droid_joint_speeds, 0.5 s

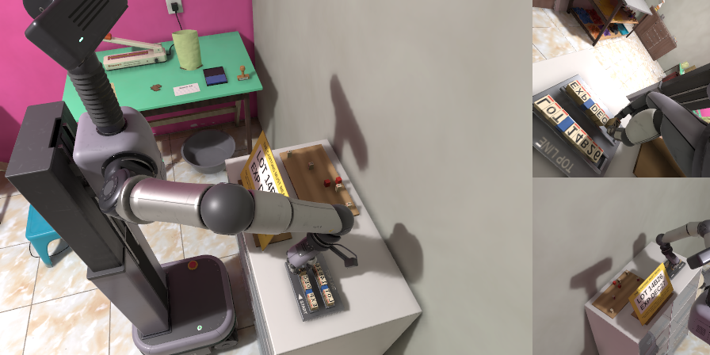R joints 126 37 16 86 -42 -81 -172, 430 -306 59, 11 1 -99, -99 -5 -11, 5, tips 13 27 104, 13 51 105, 6 38 53, -8 36 48. Torso joints 813. Base. Camera 264 -672 899, 14 63 -76, 97 -23 -2

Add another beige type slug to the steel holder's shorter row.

[-0.07, 0.00, 0.00, -0.03, 0.00, 0.04, -0.01, 1.00, 0.000, 0.000, 0.000, 0.000, 0.000, 0.000, 0.000, 0.000, 0.000, 0.000, 0.000, 0.000, 0.000, 0.000, 0.000, 0.000]
